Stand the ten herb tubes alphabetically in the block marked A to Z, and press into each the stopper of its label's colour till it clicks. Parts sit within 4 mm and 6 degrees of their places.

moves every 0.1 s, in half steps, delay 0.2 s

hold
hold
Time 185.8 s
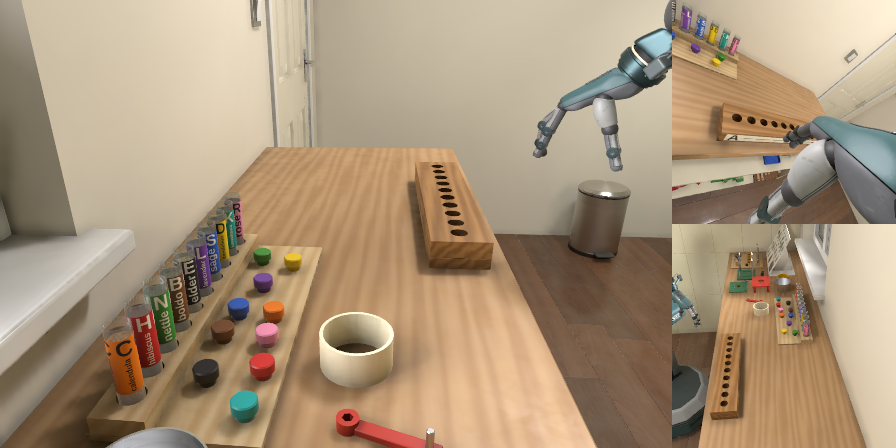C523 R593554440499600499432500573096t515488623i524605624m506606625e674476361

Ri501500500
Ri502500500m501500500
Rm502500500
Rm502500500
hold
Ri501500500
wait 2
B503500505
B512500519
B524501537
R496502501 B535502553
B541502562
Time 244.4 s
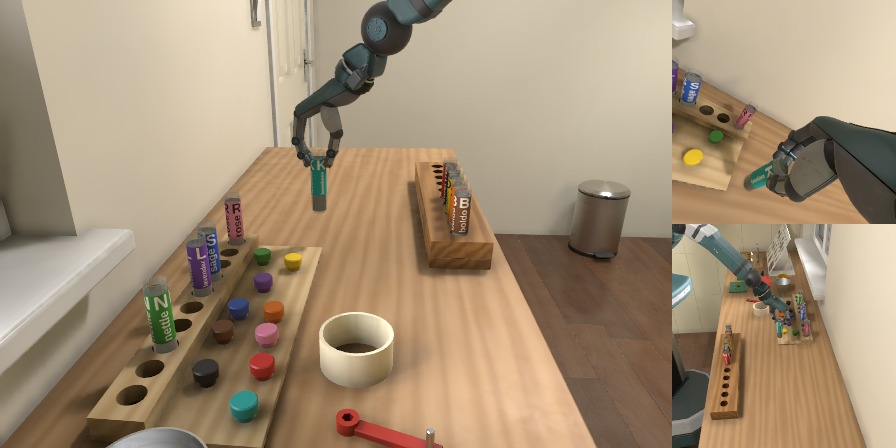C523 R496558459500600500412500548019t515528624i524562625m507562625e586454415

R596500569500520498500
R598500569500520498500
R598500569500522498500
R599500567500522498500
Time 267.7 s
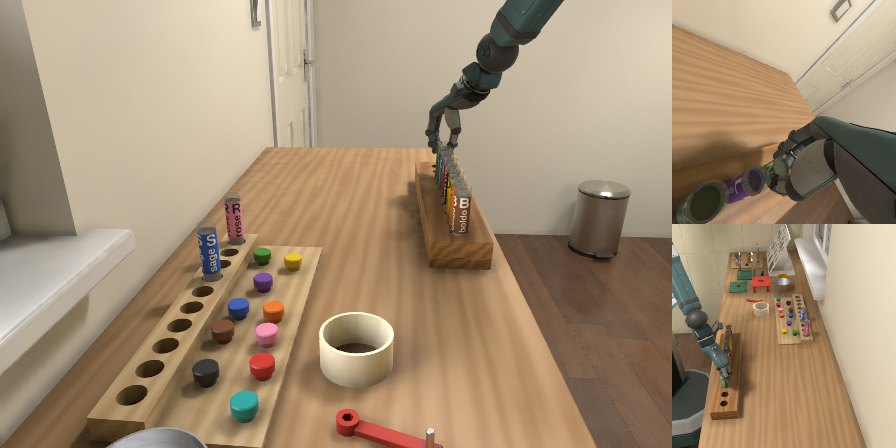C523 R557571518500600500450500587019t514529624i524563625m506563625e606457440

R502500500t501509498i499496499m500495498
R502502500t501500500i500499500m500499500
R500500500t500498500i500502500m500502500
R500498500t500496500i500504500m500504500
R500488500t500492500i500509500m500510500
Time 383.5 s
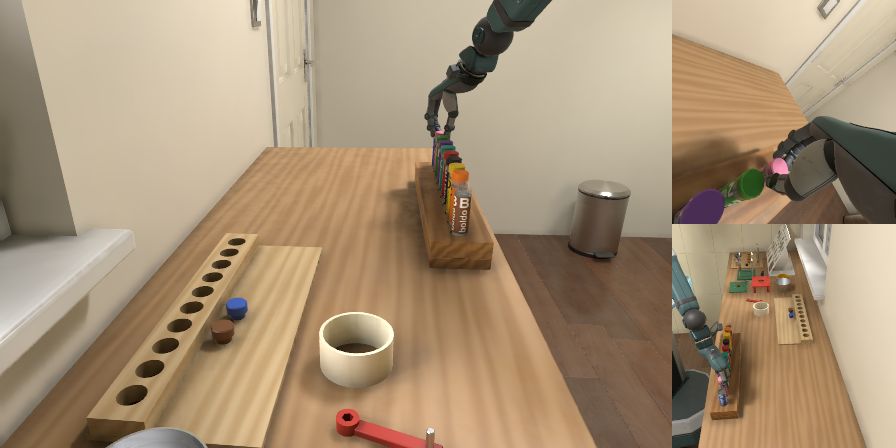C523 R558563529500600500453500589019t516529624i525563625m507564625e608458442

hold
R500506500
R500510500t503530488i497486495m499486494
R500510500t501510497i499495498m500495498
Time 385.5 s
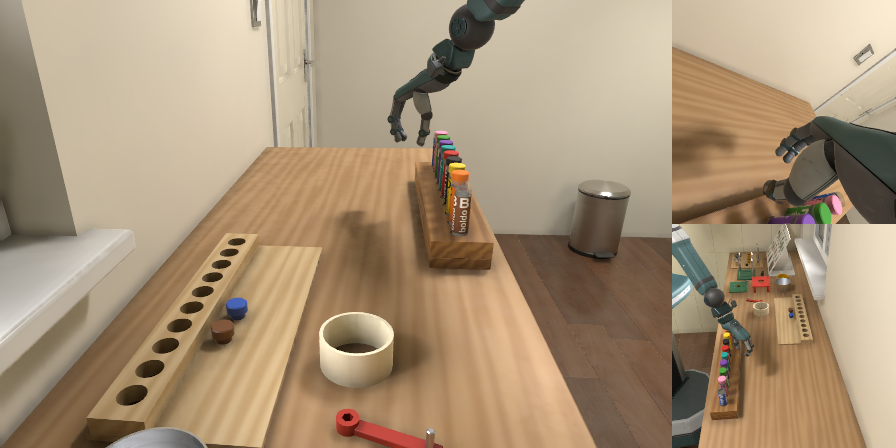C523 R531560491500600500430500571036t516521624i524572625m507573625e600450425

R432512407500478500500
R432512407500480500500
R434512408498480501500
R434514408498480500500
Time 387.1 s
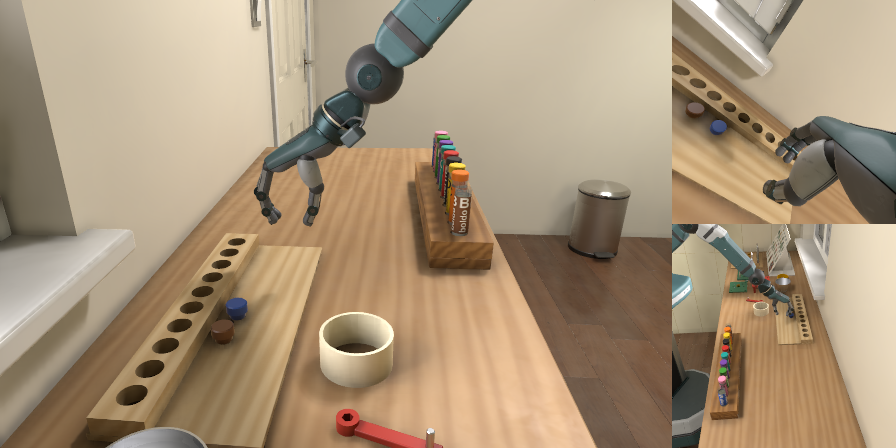C523 R479571417496600501402496520036t516521624i524572625m507573625e573461400

R438518409501484504500
R438520409501484506500
R441522412501486506500
R449526424499488504500
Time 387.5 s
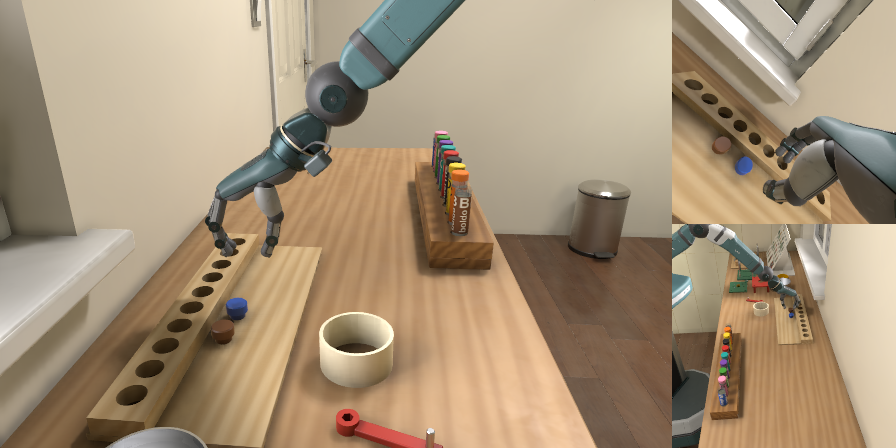C523 R464576396493600501400493506036t516521624i524572625m507573625e565470393

R459528439499490504500
R475528461501494506500
R488524481
R498514493
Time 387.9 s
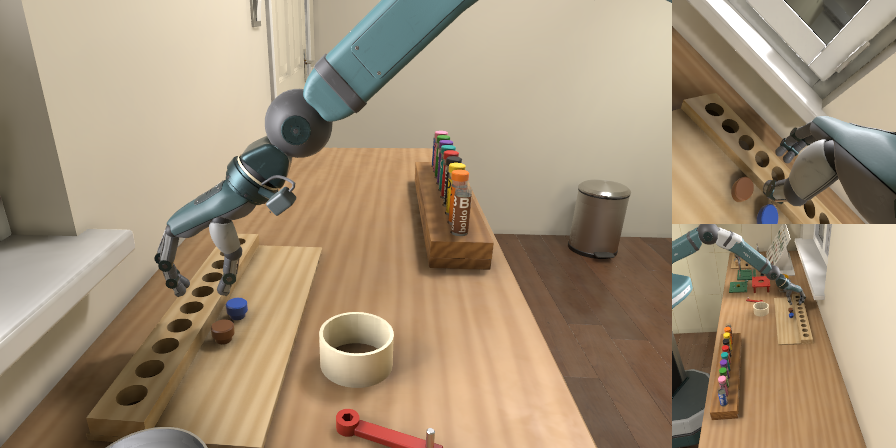C523 R455581383491600500400491499036t516521624i524572625m507573625e560479387

R499504498500500502500
hold
hold
R500514500
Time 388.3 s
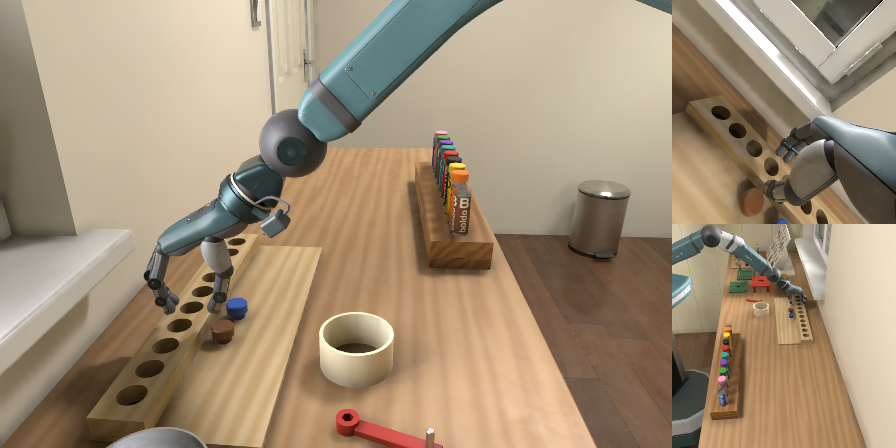C523 R455583382489599500401489499036t516521624i524572625m507573625e559481387

R500528500
R500528500
R502514500
R510504500
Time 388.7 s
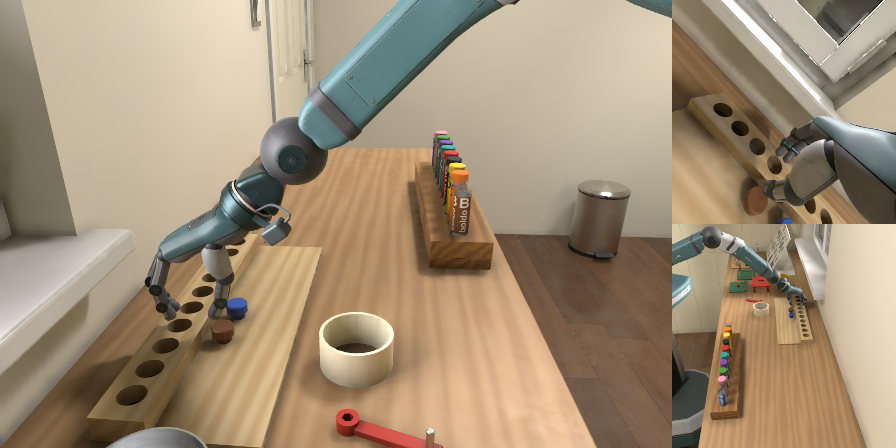C523 R454588382489599500401489499036t516521624i524572625m507573625e558484387

R516504502
R518504500
R520502501t499497500
R516494502t499496501
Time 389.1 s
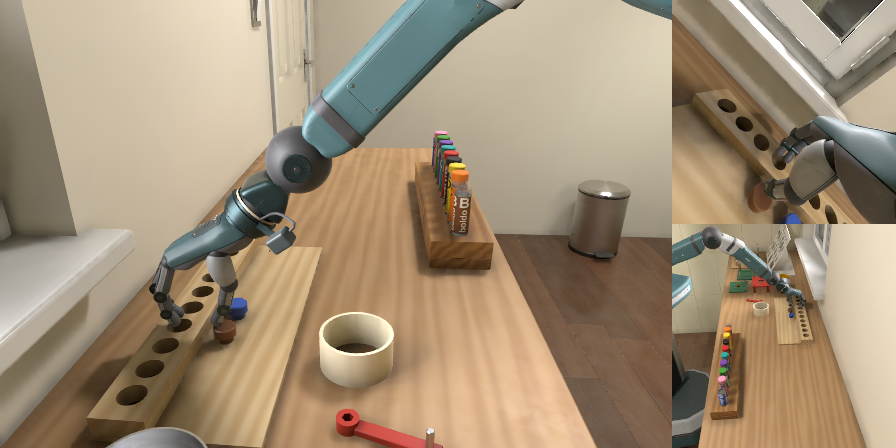C523 R456588382489599500401489499034t516523624i524572625m507573625e559482387

R514488501500500498500t499496501
R522486501499500494500t500499500
R535488500500500490500
R535492500499500485500t500501500
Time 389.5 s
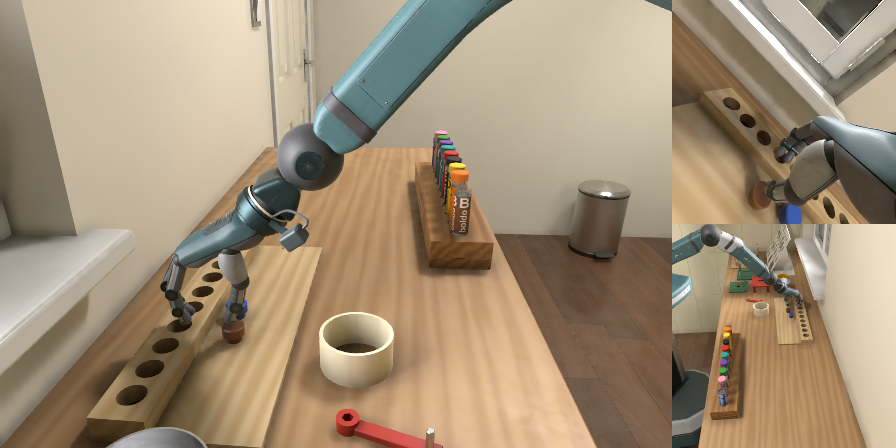C523 R461586382491600500400491499038t515520625i524572625m507573625e561478387

R527494500499500485500
R514498501
R506500501501500496500
R502500500
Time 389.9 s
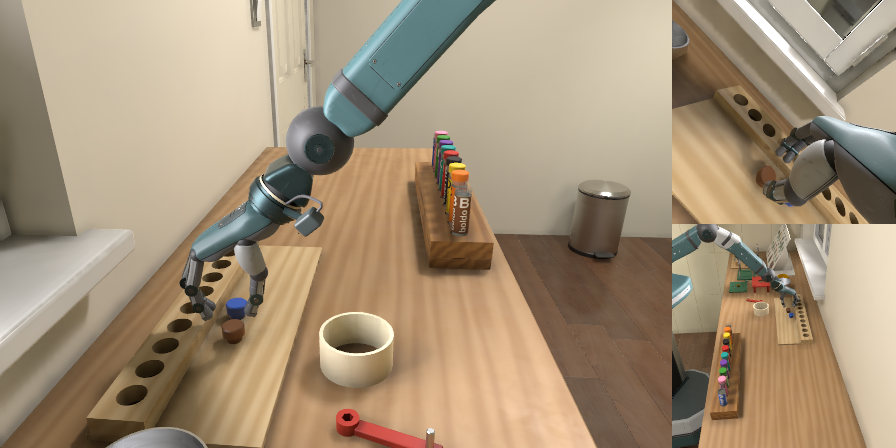C523 R467585382499600500400499499037t515520625i524572625m507573625e563474387

hold
R498502500t500501500
R498512500t500506499i500498500m500498500
R496522501t500501500i500501500m500501500
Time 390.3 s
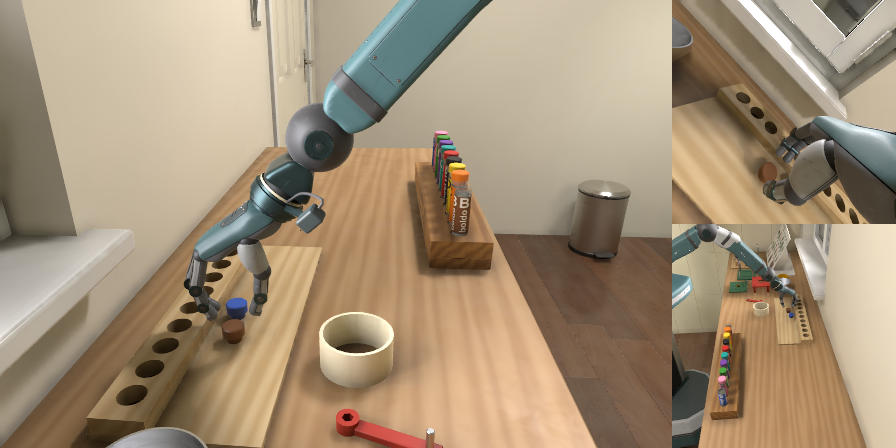C523 R467585382500600500400500499037t515521625i524572625m507573625e563475387

R498528501t500506499i500497500m500497500
R500528500t500499500i500499500m500499500
R500518500
R500508500
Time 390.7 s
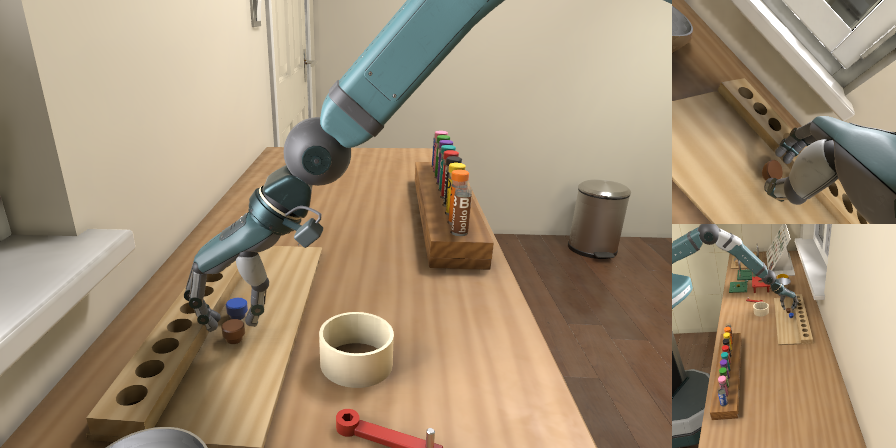C523 R467590382500600500400500499030t515525624i524570625m507571625e561478387

R500504500
hold
Rm500501501
Rt500504500i500496500m500496501
hold
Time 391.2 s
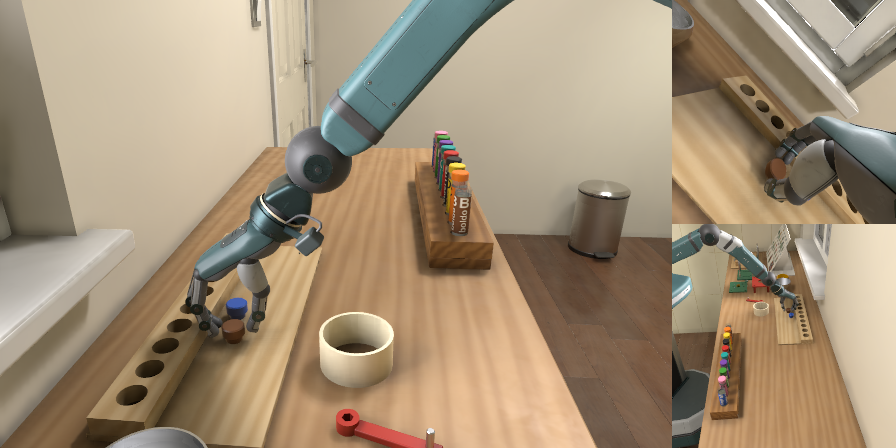C523 R467591382500600500400500499032t515523624i524570625m507570625e560479387

Rt500504500i500496500m500495500
Rt500504500i500496500m500494499
Rt500499500i500496500m500499500
Rt500501500i499500500m500499500
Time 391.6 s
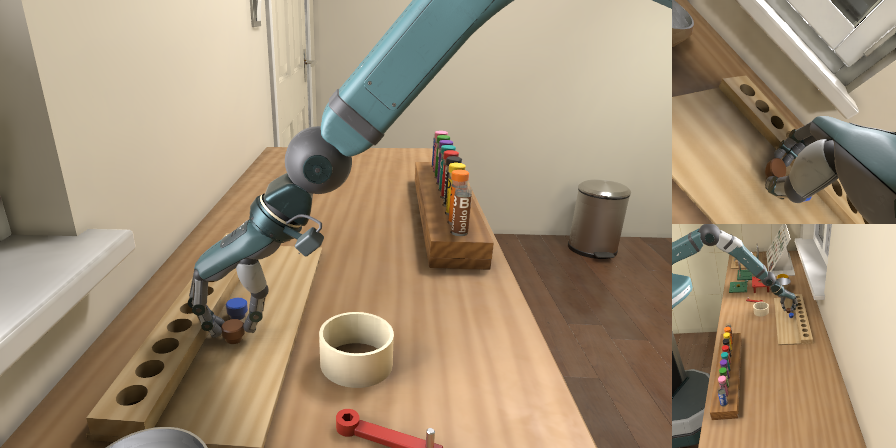C523 R467591382500600500400500499024t515526624i524566625m507566625e560479387

Rt500507499i499499500m500497499
Rt501514497i499496499m499494498
Rt501514496i500494498
Rt501514496i499493498m500492497
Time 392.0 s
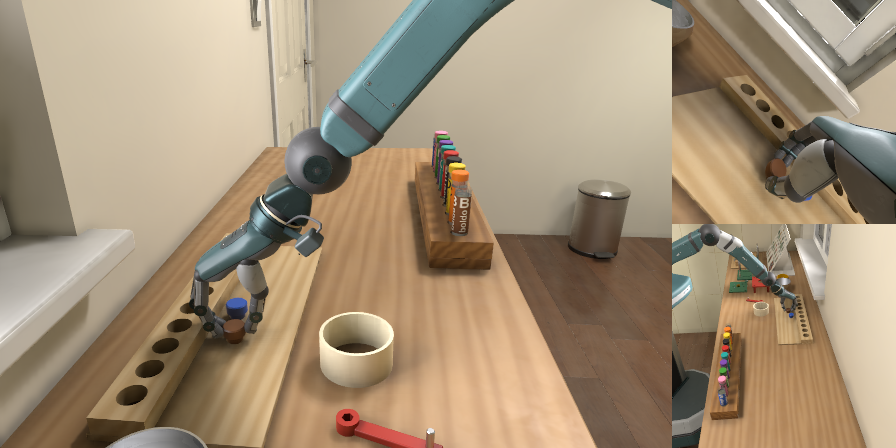C523 R467592382500600500400500499022t515528624i524565625m506565625e560479387

Ri499493498
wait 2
R500494500
R500486500
R500468500
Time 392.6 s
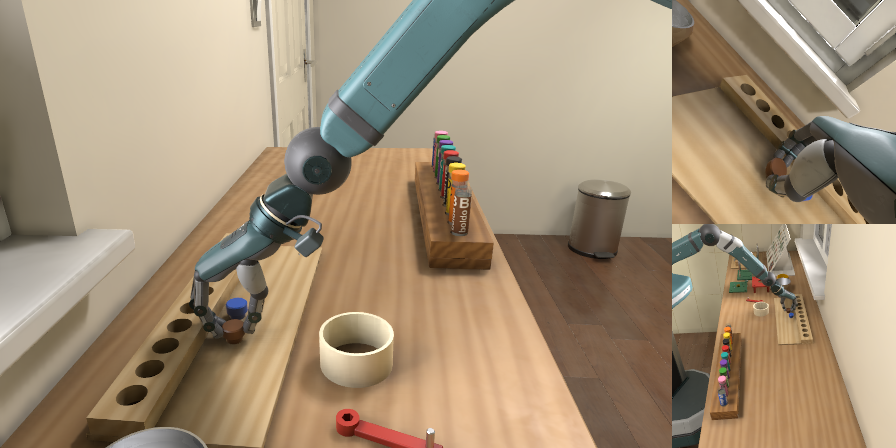C523 R467592382500600500400500499021t515528624i524565625m507565625e560479387

R503452503
R516442510500502500500
R534442523500504500500
R556450540500508500500
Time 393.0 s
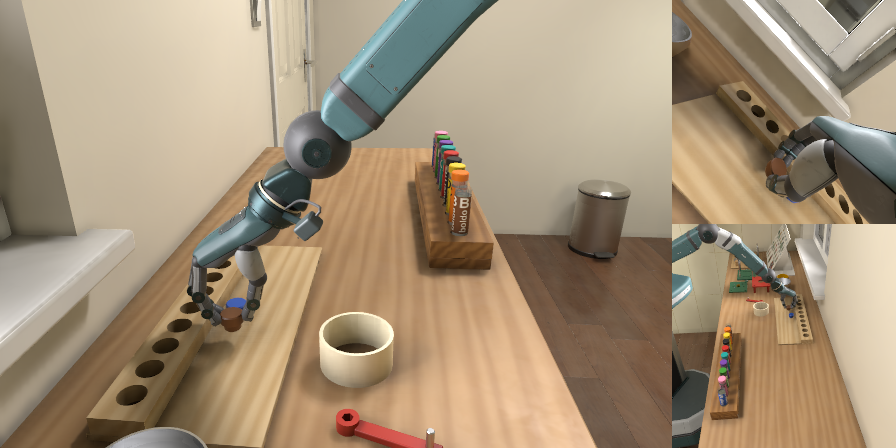C523 R468582383500600500400500499021t515528624i524565625m507565625e564472387

R574460553500510500500t500515496i499492498m499492497
R583468557500510498500m499491497
R584472560500512498500
R586474562500514498500t501515496
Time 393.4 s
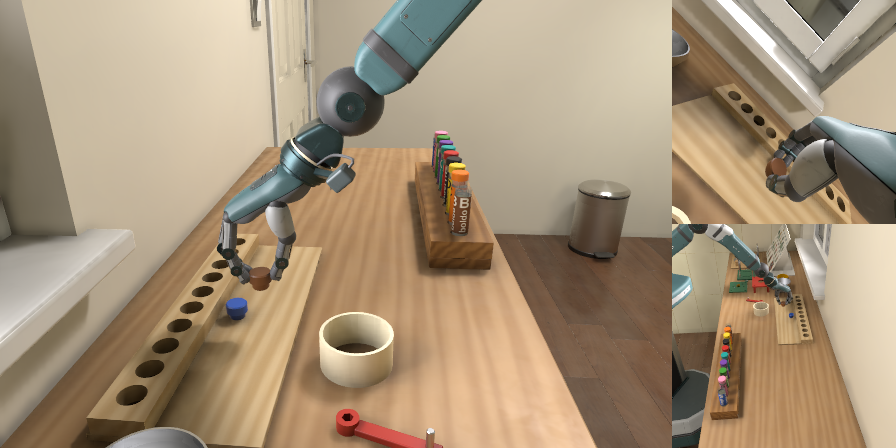C523 R482573393499600500400499506021t515528624i524565625m506565625e574459391

R586476562500514498500
R586476562500514498500
R586478562500516498500
R585478564500516498500
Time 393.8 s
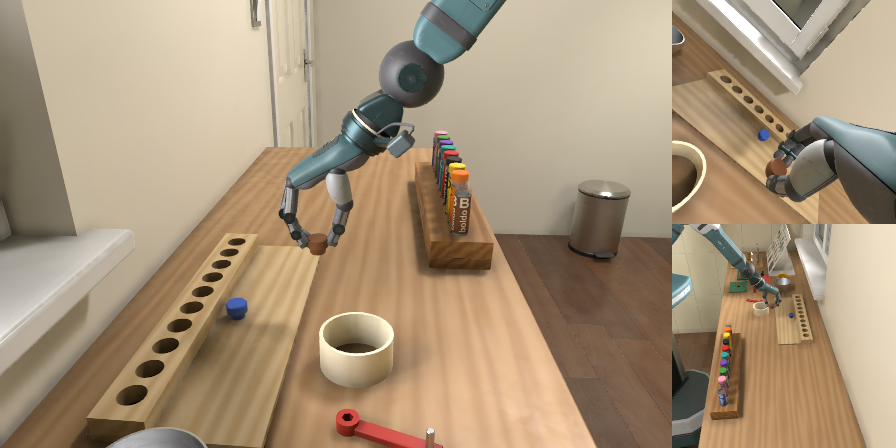C523 R498568404499600500401499514021t515528624i524564625m506564625e586449396

R587480564500518498500
R587480564500518498500
R587480564500520498500
R587482566500520498500
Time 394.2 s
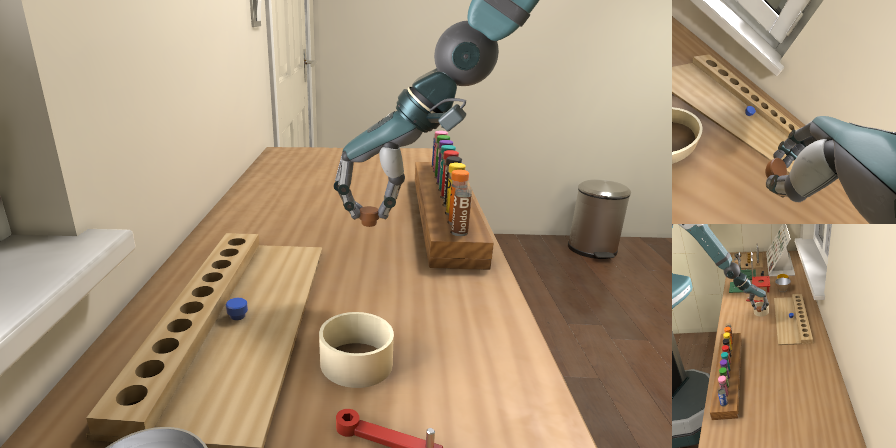C523 R516564416499600500404499527021t515528624i524564625m506564625e599441399

R589482567500522498500
R589484567500524498500
R585486564500524498500
R575492557500522498500
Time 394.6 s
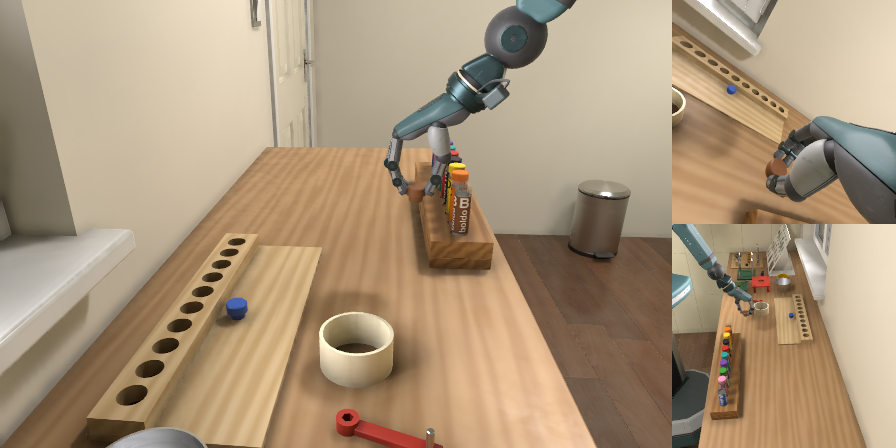C523 R534560429499600500409500541021t515528624i524564625m506564625e612436399

R562498548500518498500
R544504538502512499500
R529508526502508499500
R515508514
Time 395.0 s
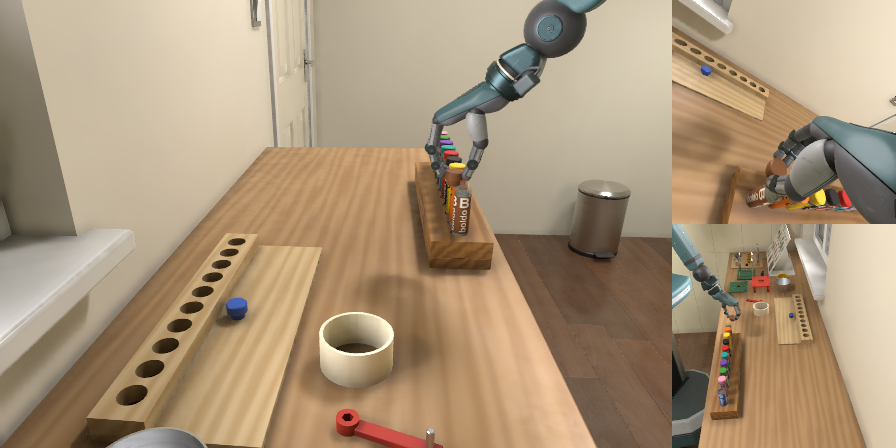C523 R548558439500600499416500554021t515528624i524564625m506564625e619435399

hold
hold
hold
R501506502
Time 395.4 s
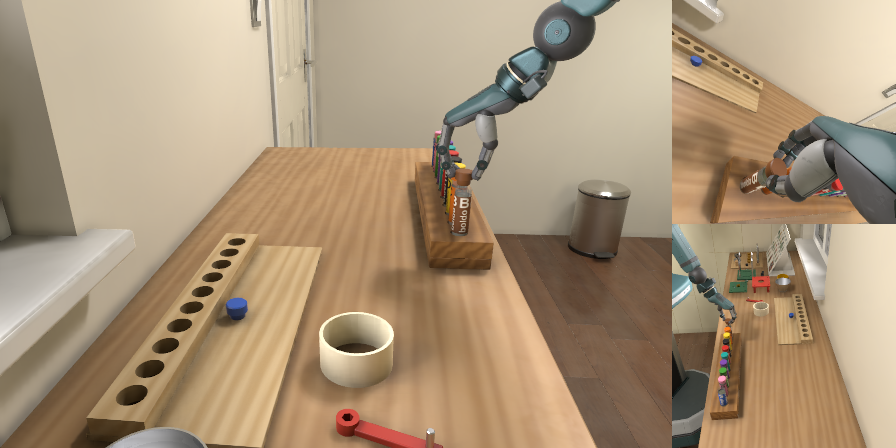C523 R551560441500600500417500556021t515528624i524564625m506564625e619435400

R501510502
R500514500
R500516500
R500512500
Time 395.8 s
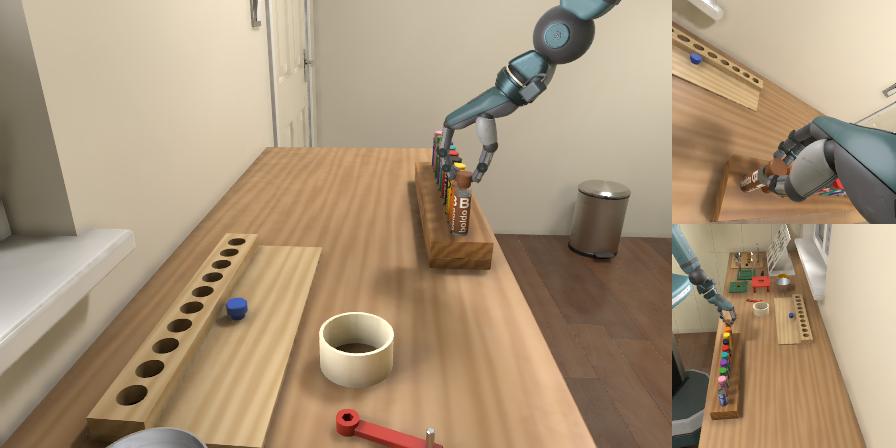C523 R551562442500600500417500556021t515528624i524564625m506564625e617435401

hold
hold
hold
R500506500t502525491i498488496m500487495
R500514500t504537483i497482493m499481491
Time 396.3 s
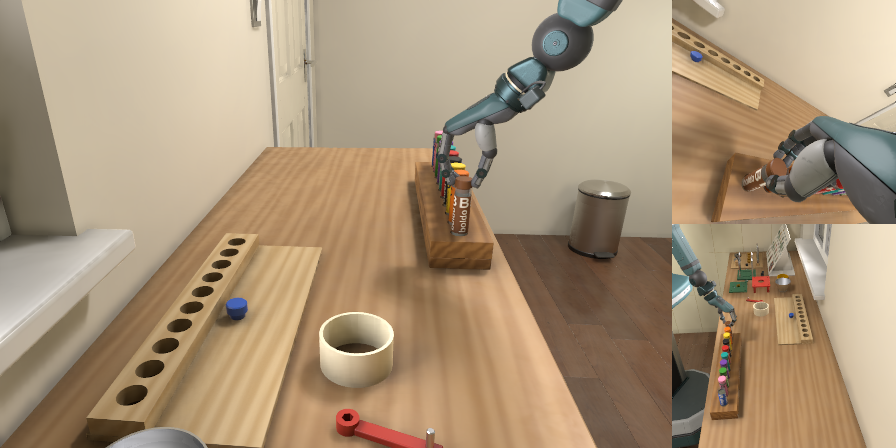C523 R551563442500600500417500556021t515528624i524564625m506564625e616436402

R500520500t504538483i497481493
R502524500m499481491
R502528499t505537483
R502528499
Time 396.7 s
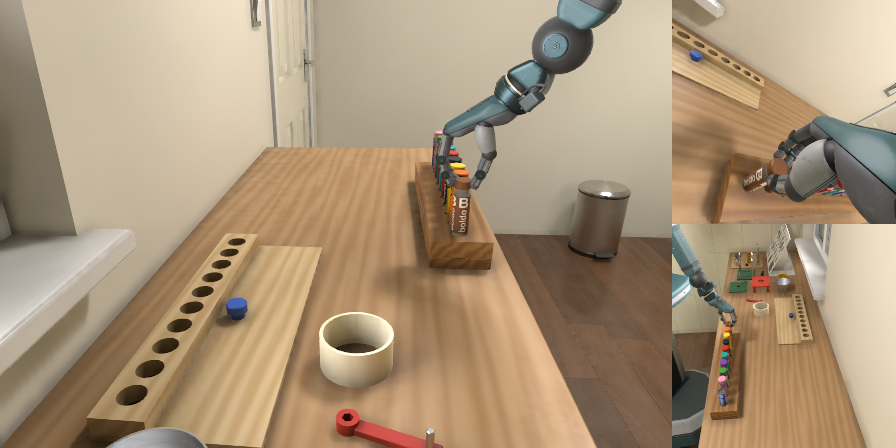C523 R550564442499600501417499556019t515529624i524564625m505564625e614436403

R502528499
R504524499
R502506499
R502488499
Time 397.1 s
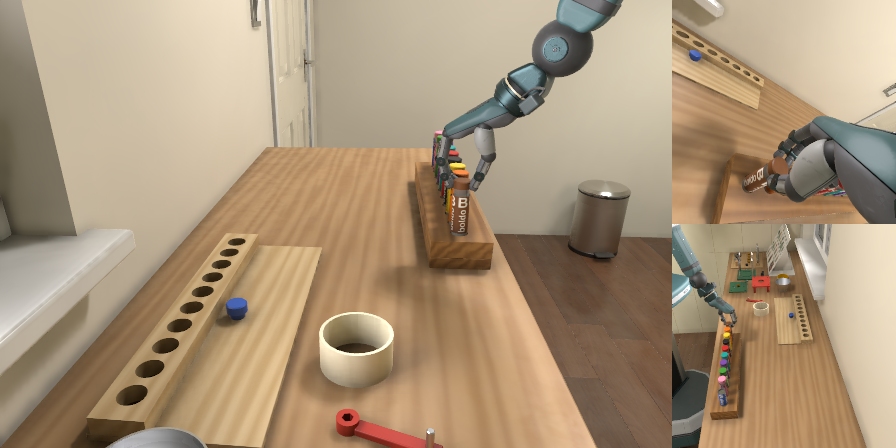C523 R550565442499600501417499556019t515529624i524564625m505563624e614437403

R502488500
R502490499
hold
hold
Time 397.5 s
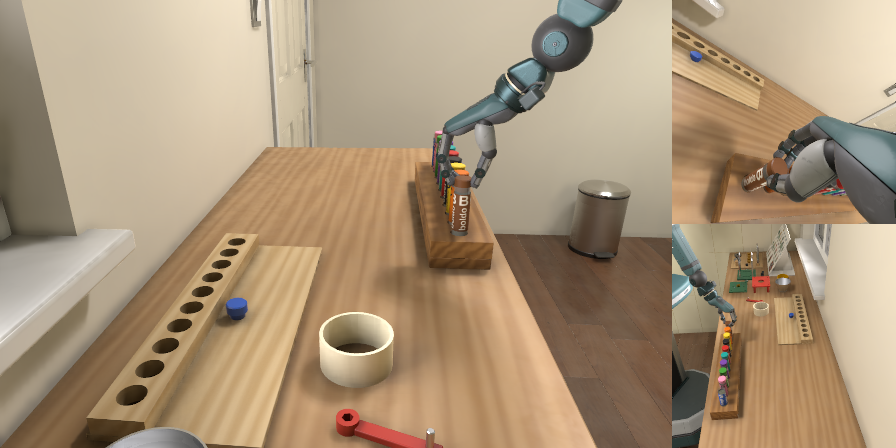C523 R551563442500600500417500556019t515529624i524564625m505563625e616436402

R500508502
R500514500t504529488i498486495m500486494
R500512500t501510498i499495499m500495499
Rt500499500i500501500m500501500
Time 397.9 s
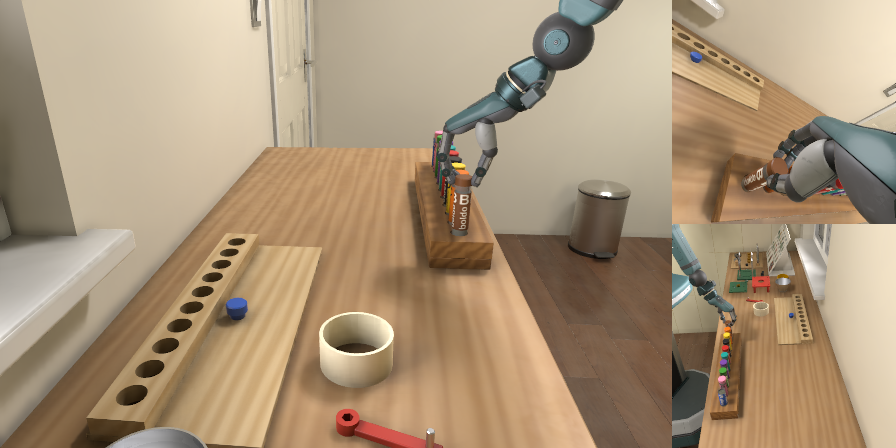C523 R551564442500600500417500556019t515529624i524564625m505563625e615436403

Rt500497500i500503500m500503500
R500500500t500501500i500501500m500501500
R500480500t500499500i500502500m500502500
R496462499t500493500i500507500m500507500
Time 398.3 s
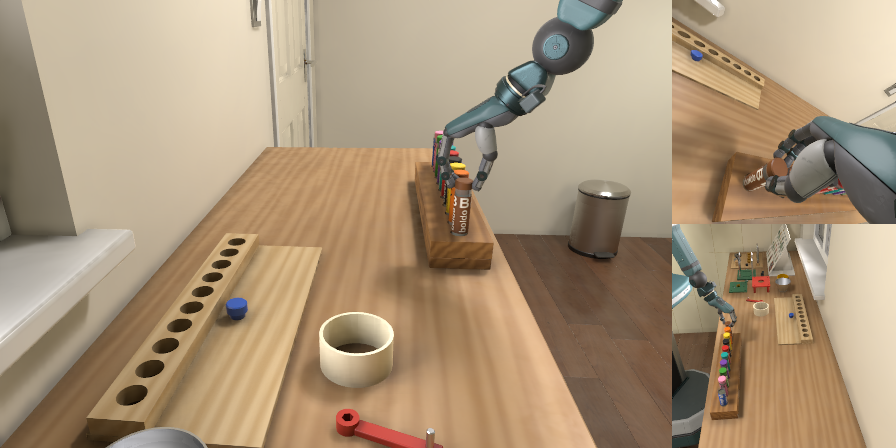C523 R551564442500600500417500556025t515526624i524566625m505566625e615436403

R474464488500494500500t500492499i499507500m500508500
R445480474500486500500t500495500i499504500m501505500
R420498464500480500500t501500500
R408508455500478500500
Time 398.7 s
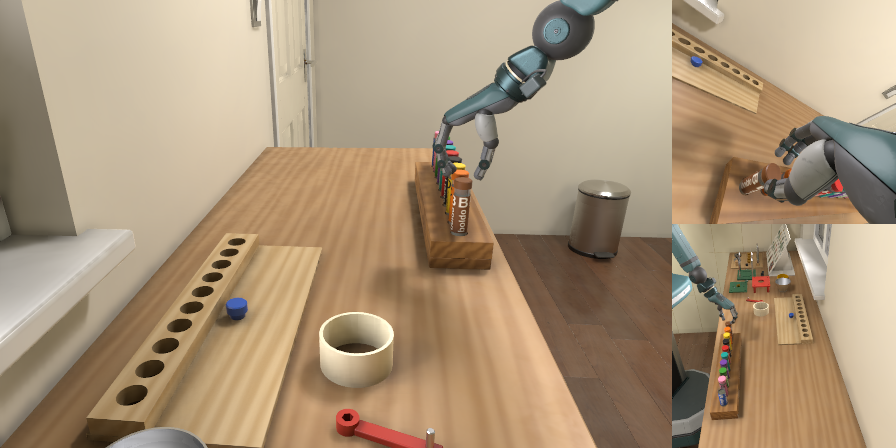C523 R545558439500600500414500552038t515519624i524573625m506573625e617435400

R403514450498480500500
R401518449498480501500
R401520449500482502500
R401520449500482502500
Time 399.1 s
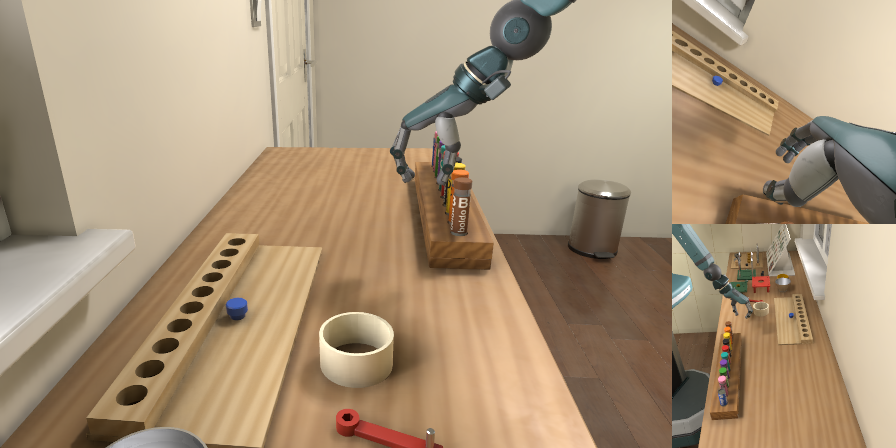C523 R528560431501600500408501540037t515521624i524573625m506573625e605439401

R403520450500482502500
R403522450500484502500
R403522450500486502500
R403522450501486504500
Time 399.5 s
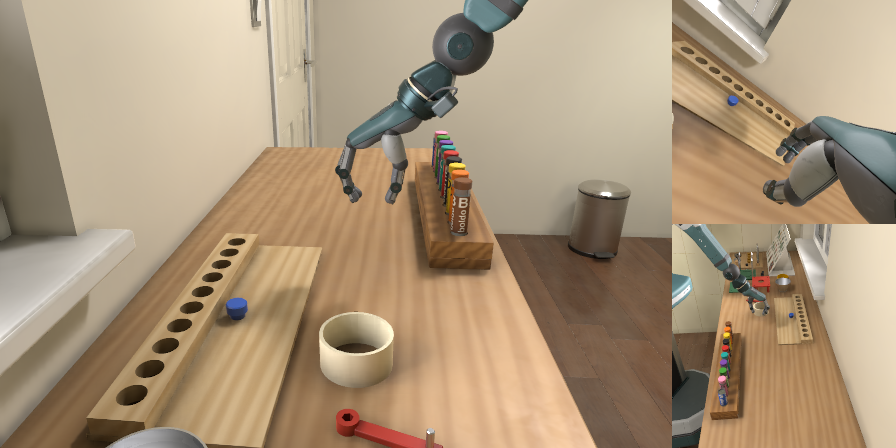C523 R508564421501600500404501528037t515521624i524573625m506573625e591446401

R405524450501486506500
R405524450501488506500
R405526452501490506500
R405528452500490508500
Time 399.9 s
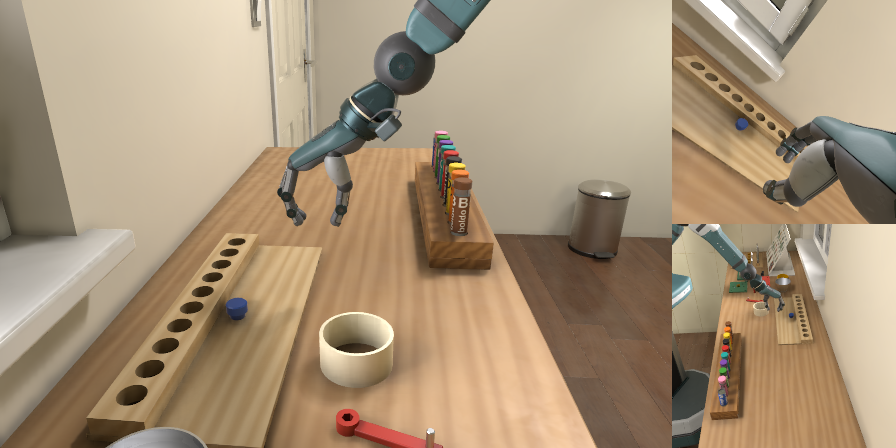C523 R488569411499600500402499518037t515521624i524573625m506573625e578456398

R409528453500490508500
R412530454501490506500
R425534463501492506500
R441538471500494508500
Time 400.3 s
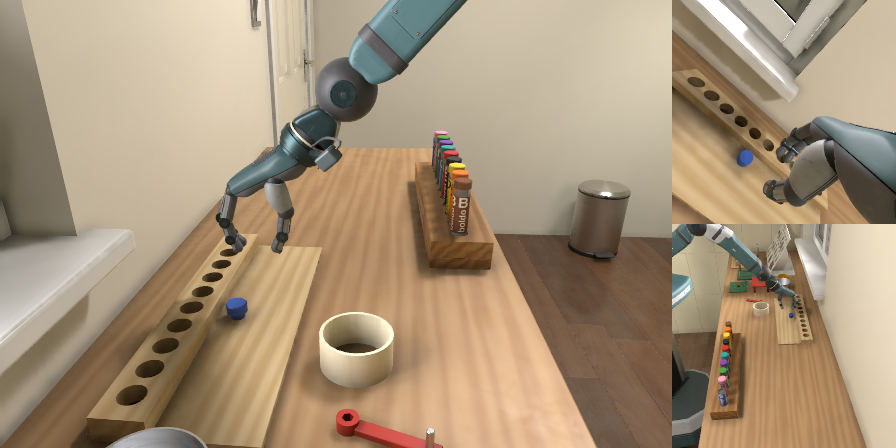C523 R466575400495600501401495509037t515521624i524573625m506573625e566470395

R465534481500498508500
R484526490500498508500
R495514497
R500506500500500502500
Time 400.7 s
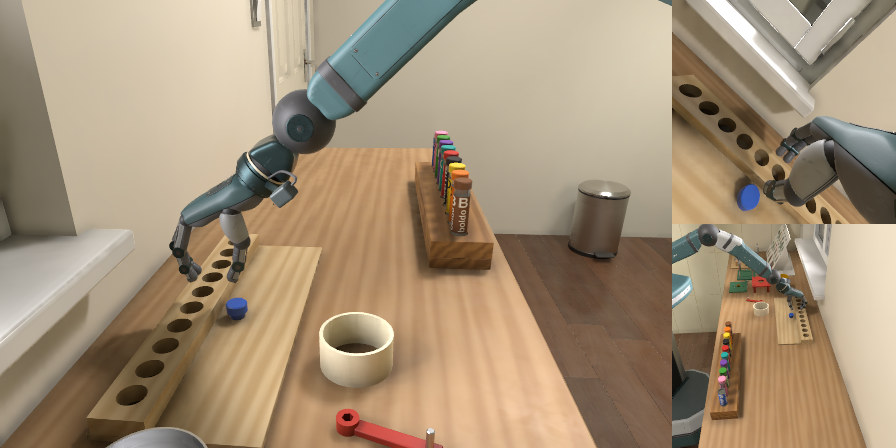C523 R457582396491600501401491507037t515521624i524573625m506573625e560479393

hold
hold
R500516500
R498530500
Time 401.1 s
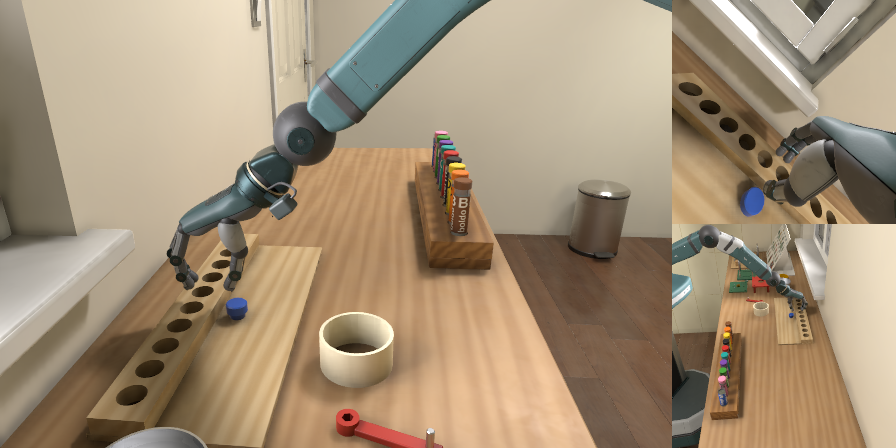C523 R457583396490599501401490507037t515521624i524573625m506573625e560479393

R498528500
R500514500
R508504502
R514504501
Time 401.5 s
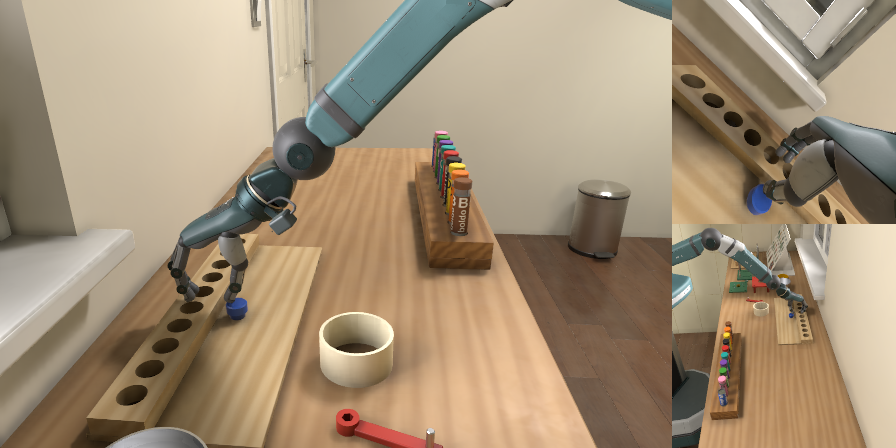C523 R456588396490599501401490507037t515521624i524573625m506573625e559482393

R516504500
R516502500t499497501
R513494499
R512488501t499496501
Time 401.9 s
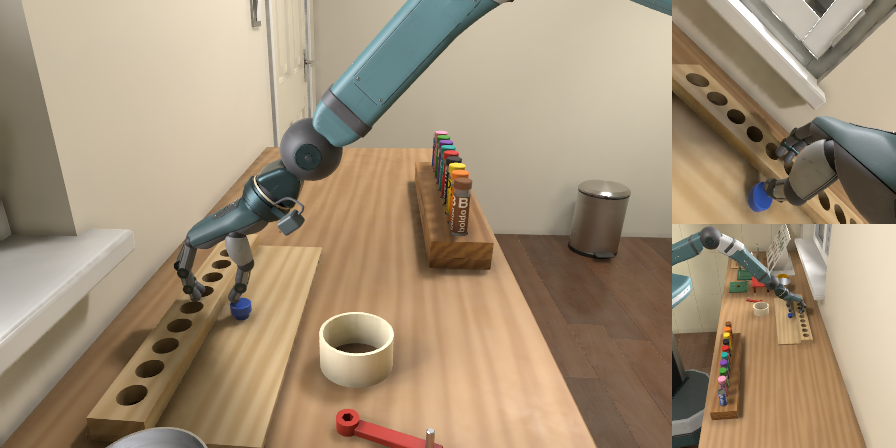C523 R460588396490599501401490507035t516522624i524573625m506573625e560480393

R523486499499500494500t499498500
R535490498499500487500t500500499
R533492498499500485500
R527496498499500487500t500501500
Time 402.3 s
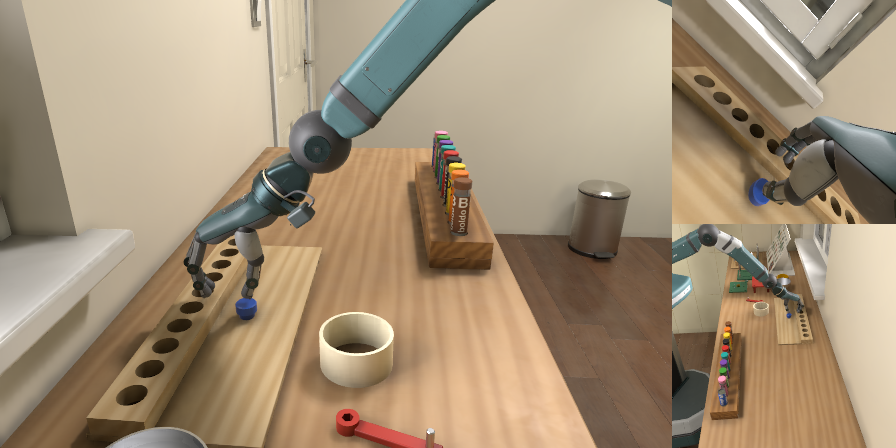C523 R464585396494600500400494507038t515520624i524573625m506573625e562476393

R515496499500500492500
hold
hold
hold
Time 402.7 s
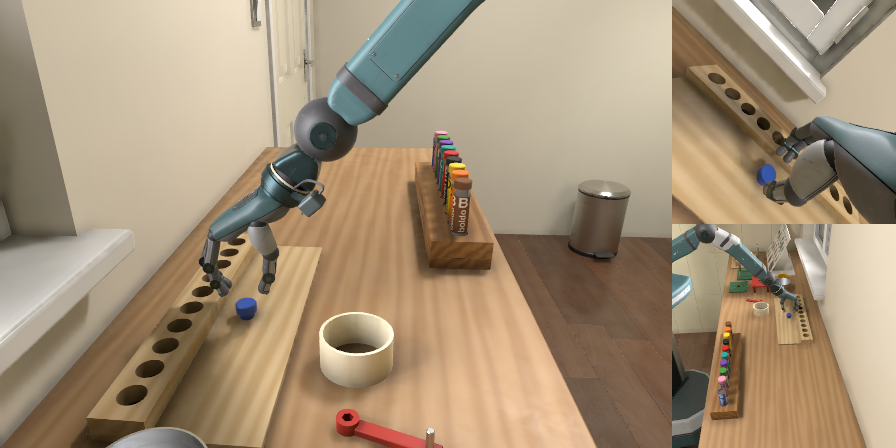C523 R468585395500600500400500507037t515521624i524573625m506573625e563474393

hold
R502512500
R502526500
R500530500
R500526500t500505500i500496500m500496500
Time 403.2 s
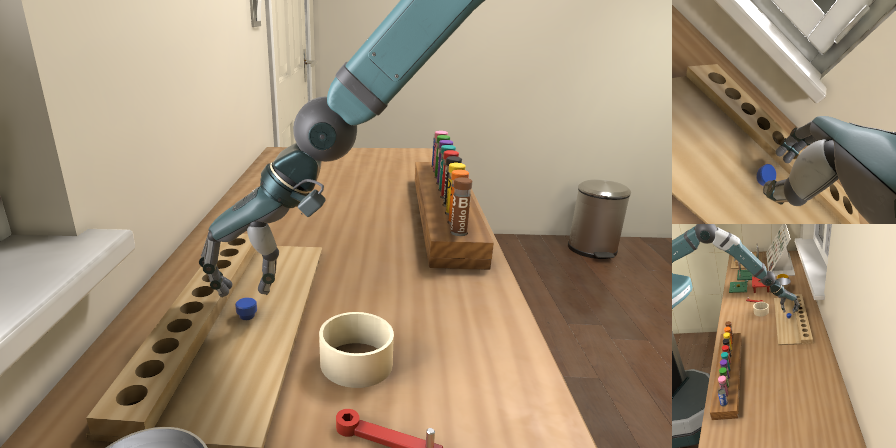C523 R468587395500600500400500507037t515521624i524573625m506573625e562475393

R500518500
R500510500t500505500i500496500m500496500
Rt500504500i500496500m500496500
Rt500504500i500496500m500496500
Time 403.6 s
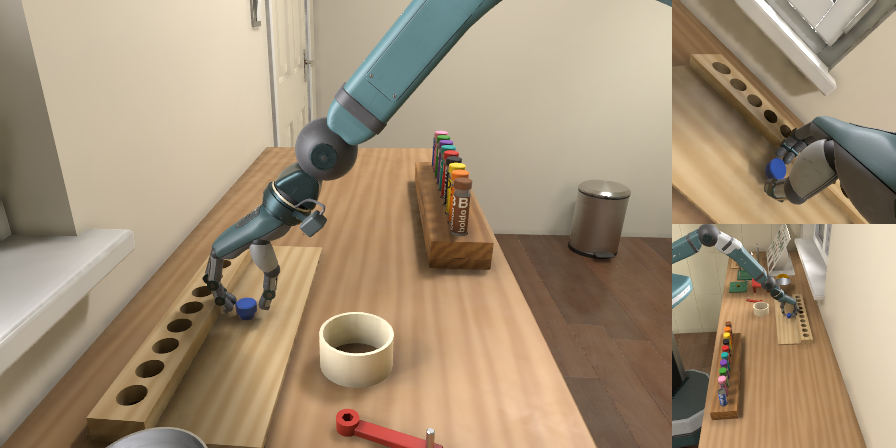C523 R468591395500600500400500507028t515525624i524569625m506569625e561478393

Rt500504500i500496500m500496500
Rt500503499i500499500m500499500
Rt501509498i500497499m500498499
R500496500t501514496i499495498m500495498
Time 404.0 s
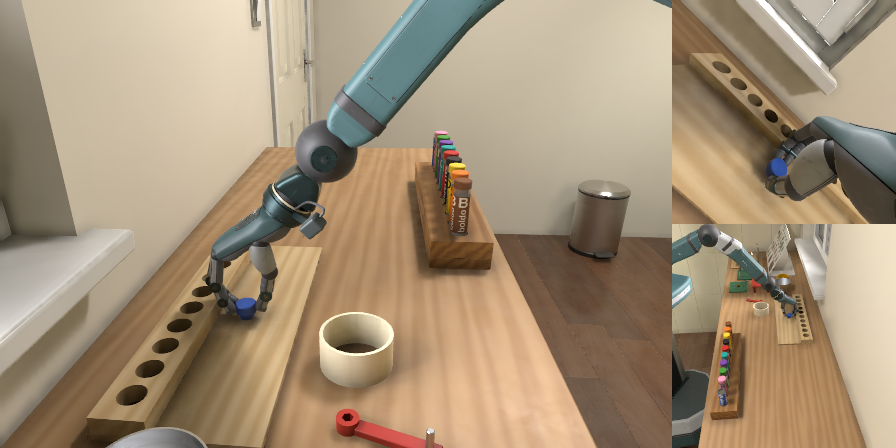C523 R468592395500600500400500507024t515527625i524566626m506566625e561478393

R500486500t501515495i499493498m500493497
R500468500t501515496i499492498m500492497
R503452505
R513444524500504500500
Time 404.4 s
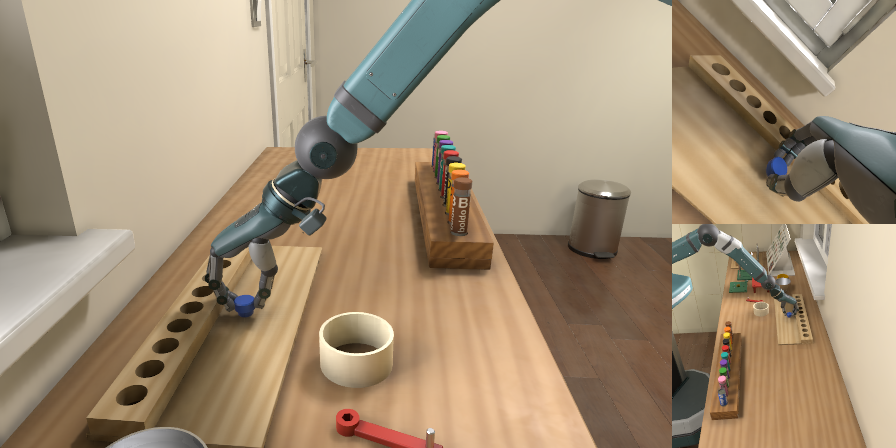C523 R468588395500600500400500507022t515529624i524566625m507566625e562476393

R522444545500508500500
R534454570498514500500
R542464590500518500500
R545470602500518498500
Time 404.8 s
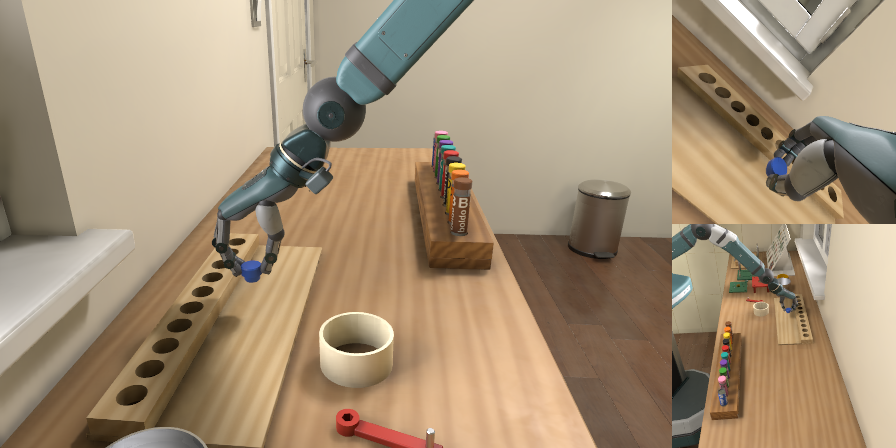C523 R473577404500600500401500513022t515529624i524566625m507566625e568467396

R547472604500518498500
R549474604500520500500
R550478607500520500500
R550480607500520498500
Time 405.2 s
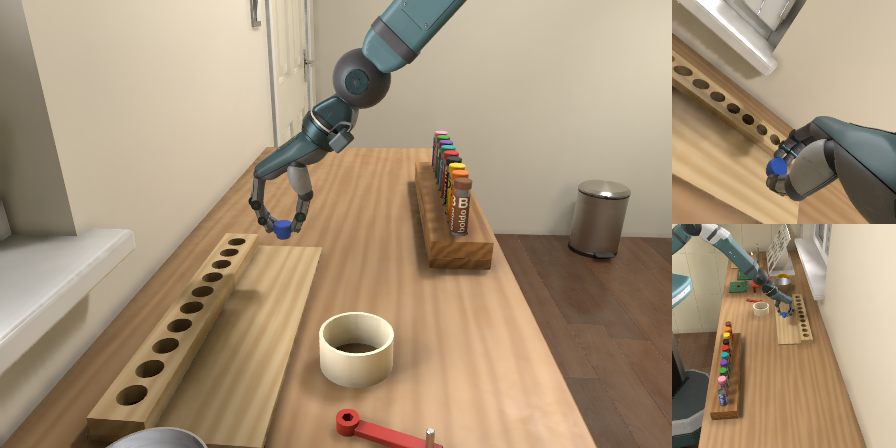C523 R484571428499600500404500528021t515529624i524566625m507566625e575460404

R549478604500520498500
R551478605500520500500
R553478605500520500500
R553482604500520500500
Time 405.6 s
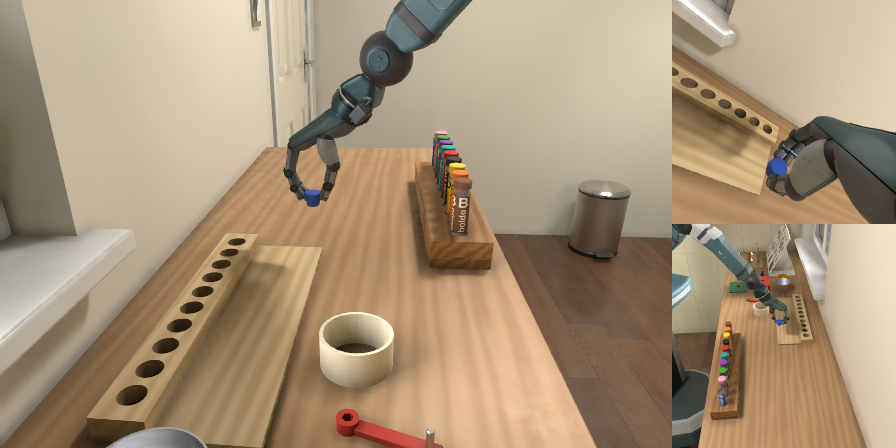C523 R492567447500600500409500541021t515529624i524566625m507566625e582457412

R555482604500520500500
R557482604500520498500
R557480604500520498500
R557482603500520500500
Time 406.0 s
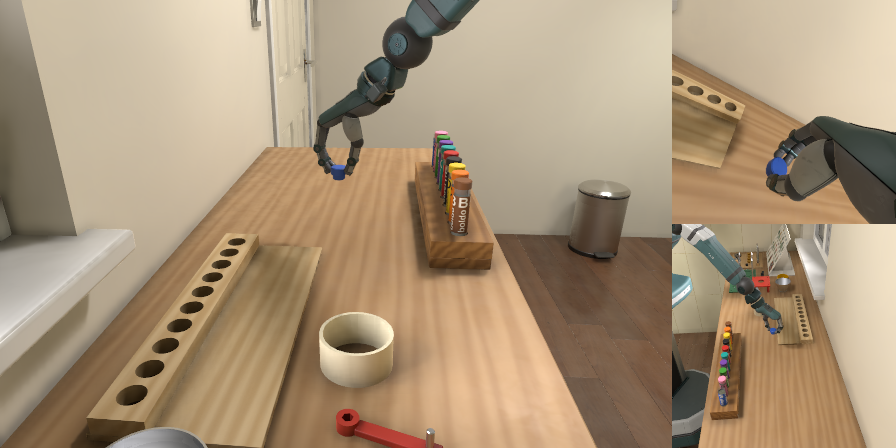C523 R503563468500600500416500554021t515529624i524566625m507566625e588455419

R560482601500520500500
R562482602502520500500
R564484600502520500500
R565486598500520500500
